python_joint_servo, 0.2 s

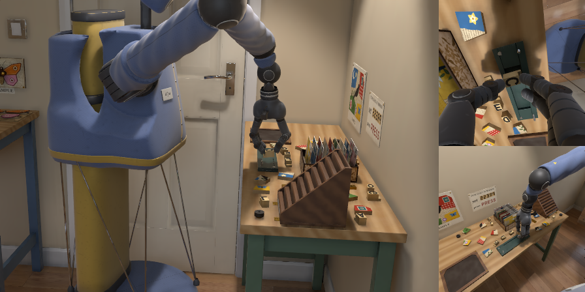R joints 125 36 -113 136 -61 14 17, 540 -77 890, 5 14 -99, -99 12 -3, 27, tips 0 -24 177, 15 23 180, -15 29 178. Torso joints 511. Base. Camera 825 -1874 1414, -24 93 -28, 97 26 3
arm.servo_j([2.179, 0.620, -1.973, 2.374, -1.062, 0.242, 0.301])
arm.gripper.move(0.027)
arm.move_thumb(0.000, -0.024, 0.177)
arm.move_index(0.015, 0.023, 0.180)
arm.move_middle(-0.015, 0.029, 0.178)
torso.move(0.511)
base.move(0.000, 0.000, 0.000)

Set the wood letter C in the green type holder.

arm.servo_j([2.159, 0.620, -1.981, 2.374, -1.061, 0.216, 0.295])
arm.gripper.move(0.012)
arm.move_thumb(0.000, -0.020, 0.176)
arm.move_index(0.015, 0.018, 0.178)
